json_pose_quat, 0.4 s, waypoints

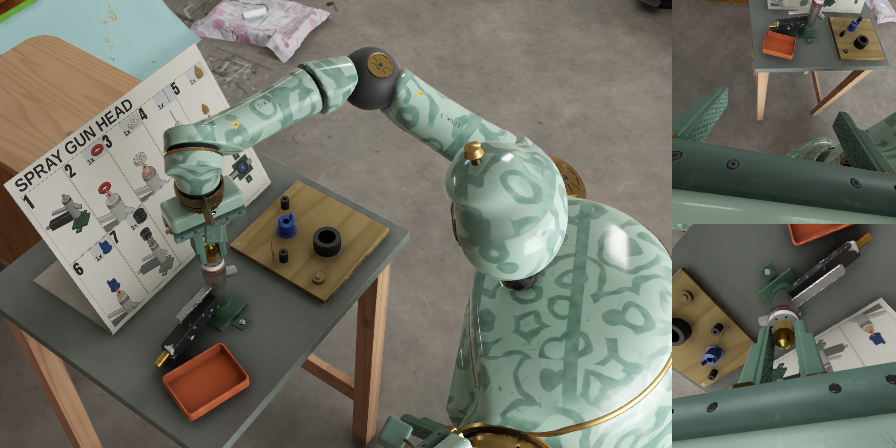R 603 -64 157, 0 0 -100, 68 73 0, 22. L 276 272 317, 61 -45 -65, -59 -80 -1, 110. Base. Camera 213 651 1125, 17 -64 -75, -96 -27 1
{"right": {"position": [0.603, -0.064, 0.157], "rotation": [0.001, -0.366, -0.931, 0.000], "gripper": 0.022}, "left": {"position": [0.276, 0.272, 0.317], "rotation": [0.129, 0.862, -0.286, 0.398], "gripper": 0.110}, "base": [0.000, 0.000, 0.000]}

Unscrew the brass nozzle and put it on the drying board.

{"right": {"position": [0.603, -0.064, 0.160], "rotation": [0.001, 0.020, -1.000, 0.000], "gripper": 0.011}, "left": {"position": [0.276, 0.272, 0.316]}}
